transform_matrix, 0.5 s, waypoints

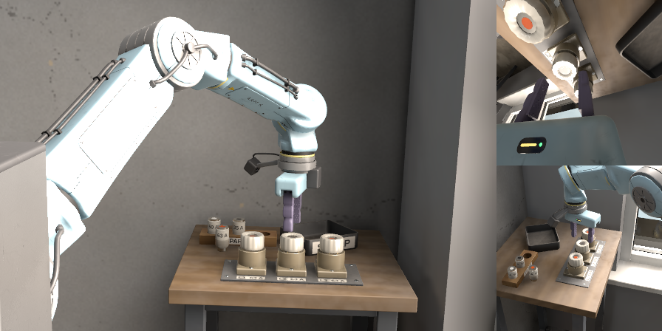R 602 -339 100, 0 0 -100, 97 -26 0, 50. Camera -555 -280 414, 98 3 -19, 3 -100 2
matrix: 0.262 0.965 0.001 0.602 0.965 -0.262 -0.005 -0.339 -0.004 0.002 -1.000 0.100; gripper: 0.050

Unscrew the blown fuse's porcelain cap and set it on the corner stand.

matrix: 0.986 0.164 0.007 0.582 0.164 -0.986 -0.004 -0.356 0.006 0.006 -1.000 0.069
